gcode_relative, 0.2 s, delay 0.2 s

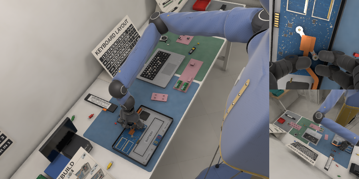R 651 -34 23, 9 -4 -99, 99 -5 9, 9, tips 0 -17 157, 15 17 160, -15 13 159. Base. Camera 207 581 1239, 33 -55 -77, -92 -35 -14

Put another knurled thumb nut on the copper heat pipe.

G91 G1 X1.8 Y-0.5 Z1.3 A0.0 B0.1 C6.4 S12.5
